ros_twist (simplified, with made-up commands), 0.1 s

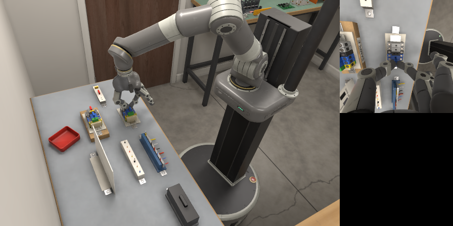R 515 -241 989, -7 2 -100, -98 19 7, 0, tips 0 -13 175, 30 96 176, 0 10 177, -30 96 176. Camera 983 539 1831, -49 -53 -70, -79 61 9

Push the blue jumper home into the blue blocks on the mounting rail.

twist: {linear: {x: 0.000, y: 0.005, z: -0.035}, angular: {x: 0.00, y: 0.00, z: 0.00}}
gripper: {position: 0.000}
thumb: {thumb_x: 0.000, thumb_y: 0.000, thumb_z: 0.000}
index: {index_x: 0.000, index_y: 0.000, index_z: 0.000}
middle: {middle_x: 0.000, middle_y: 0.000, middle_z: 0.000}
ring: {ring_x: 0.000, ring_y: 0.000, ring_z: 0.000}
